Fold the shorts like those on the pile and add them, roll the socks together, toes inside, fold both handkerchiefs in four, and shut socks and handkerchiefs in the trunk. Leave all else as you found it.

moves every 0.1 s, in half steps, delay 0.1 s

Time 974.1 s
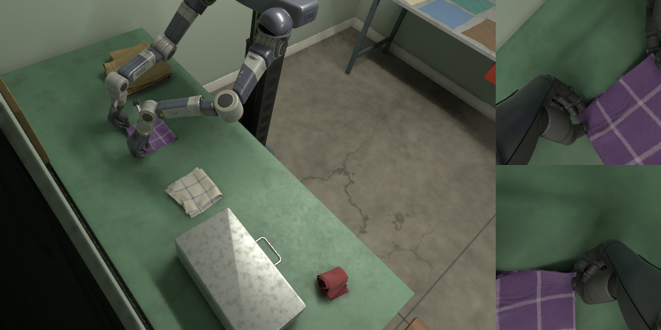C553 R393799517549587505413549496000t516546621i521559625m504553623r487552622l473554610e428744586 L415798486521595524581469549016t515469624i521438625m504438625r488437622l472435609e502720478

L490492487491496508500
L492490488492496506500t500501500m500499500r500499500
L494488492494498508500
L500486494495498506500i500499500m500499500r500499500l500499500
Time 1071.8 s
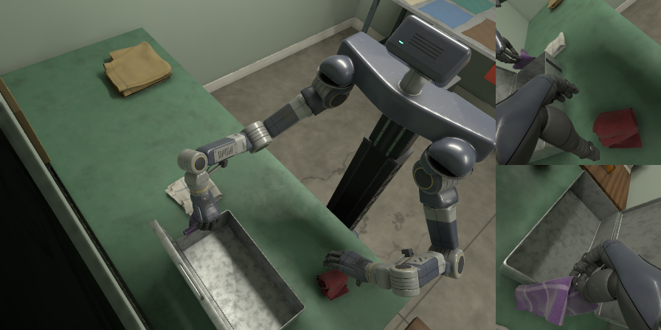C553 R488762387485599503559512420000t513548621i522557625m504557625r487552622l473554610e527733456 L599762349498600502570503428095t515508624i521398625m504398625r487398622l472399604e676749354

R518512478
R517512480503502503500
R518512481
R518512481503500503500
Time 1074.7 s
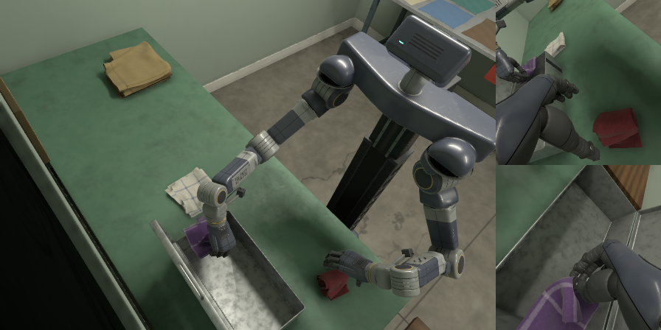C553 R500774371478597512557523421000t513548621i522557625m504557625r487552622l473554610e533735447 L599762349498600502570503428095t515508624i521398625m504398625r487398622l472399604e676749354

R487454531494500495500 L498496509500490500500t500498501i500502501m500500499r500503500l500502501
R489456529494500495500 L498494509500488500500t500492501i500504501m500502500r500503500l500503501
R491454526494500495500 L496492507500488500500t500502499i500500499m500503500l500501500
R495454522494500495500 L495492506500488500500t500501499i500502499m500506500r500504500l500501500
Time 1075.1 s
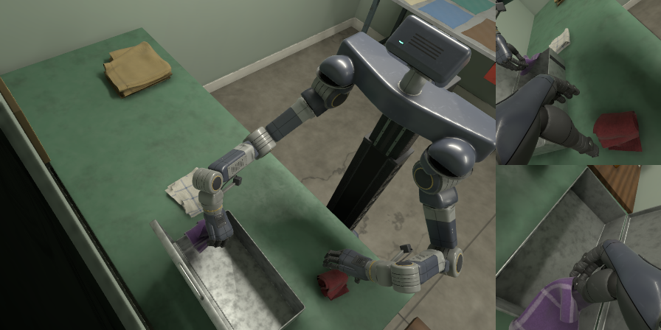C553 R497765377481598508557517420000t513548621i522557625m504557625r487552622l473554610e530735451 L598762350498600503575503434088t515503625i521401626m504399625r488402622l473402605e676750356

R497454519494500495500 L496492507500488500500m500505500l500502501
R500454518494500495500 L496492507500488500500t500497499i500503500m500505500r500504500l500504502
R503450515495506493500 L496490507499486502500t500499499i500504500l500503502
R504446511498512493500 L495488509499484502500t500497499i500504500m500504500r500504500l500503502
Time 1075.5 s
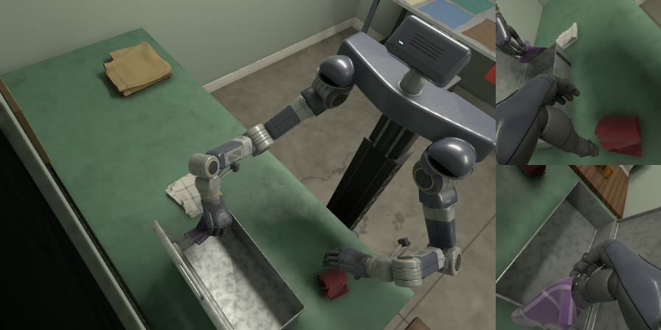C553 R497755381485599503558511419000t513548621i522557625m504557625r487552622l473554610e528733453 L597760351498600502581503442082t515502625i521404626m504405625r488406621l473404606e676751358

R507442511498514493500 L494486508500482500500t500496500i500504500m500503500
R507440511498514493500 L492486506500480500500t500495500i500504500m500504500r500504500l500503501
R507442511498514493500 L491484505500480500500i500501500m500501500l500503501
R507442511498514490500 L491482505500482500500t500489500i500504500m500503500r500503500l500504501
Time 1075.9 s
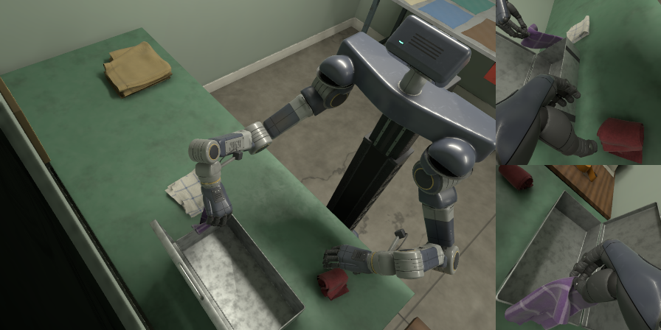C553 R498743383491600502550507414000t513548621i522557625m504557625r487552622l473554610e526731453 L595757352497600502588503453073t515498624i521410626m504410625r488410621l473408608e675752359

R508448512498514490500 L491482505500482500500t500498500i500499500m500501500r500502500
R509456510498514493500 L491484505500480500500t500492500i500505500m500504500r500503500l500503500
R511468512498516493500 L491486505502480501500t500499500i500502500r500503500
R513478513498518493500 L491486508503482503500i500504500m500504500l500502500
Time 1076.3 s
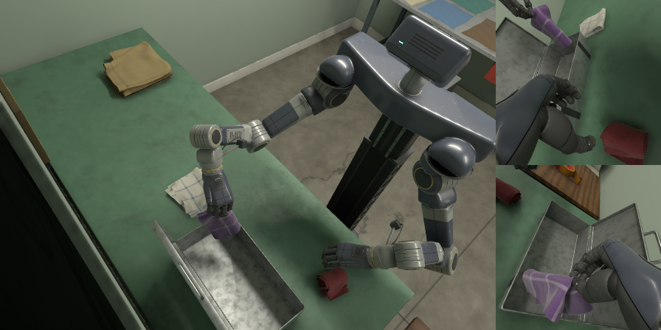C553 R499732385497600501541502409000t513548621i522557625m504557625r487552622l473554610e525728452 L593754353497600501594503467064t515491625i521412626m504412625r488413621l473412609e674752358

R515488513498520496500 L491486508506484502500t500499500i501500500m500501500
R515492513500524500500 L491488505507484504500t500493500i500503500m500501500r500502500
R518494513500526500500 L489488504509484505500t500499500i500500499e499500502
R521494512500526500500 L491488505512484505500t500495500i500503500m500503500l500501500e499500502
